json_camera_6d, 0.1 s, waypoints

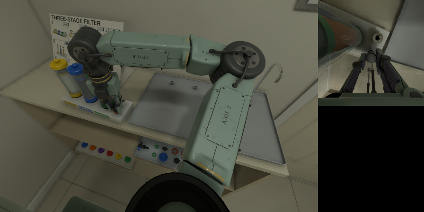R -173 0 530, 0 59 81, 100 1 0, 25. Base. Head 18 49. Camera 1328, 0 -66 -75
{"arm": {"position": [-0.173, 0.000, 0.530], "rotation": [0.009, -0.809, 0.588, 1.000, 0.008, -0.004], "gripper": 0.025}, "base": [0.000, 0.000, 0.000], "head": [0.313, 0.855]}

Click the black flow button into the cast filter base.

{"arm": {"position": [-0.173, 0.008, 0.539], "rotation": [0.005, -0.807, 0.590, 1.000, 0.005, -0.002], "gripper": 0.017}, "base": [0.000, 0.000, 0.000], "head": [0.305, 0.842]}
